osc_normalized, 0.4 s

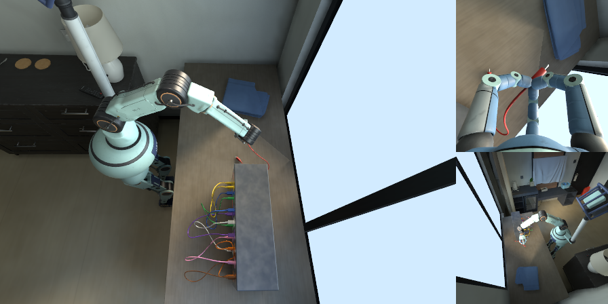R 581 -68 216, 13 55 -82, 94 20 29, 2, tips 0 -8 133, 7 4 129, -7 7 133. Base. Camera 324 -648 1208, 13 43 -89, 98 -20 5

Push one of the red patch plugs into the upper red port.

[0.034, -0.130, 0.512, 0.052, -0.034, -0.436, 1.00, 0.000, 0.000, 0.000, 0.000, 0.000, 0.000, 0.000, 0.000, 0.000, 0.000, 0.000, 0.000]
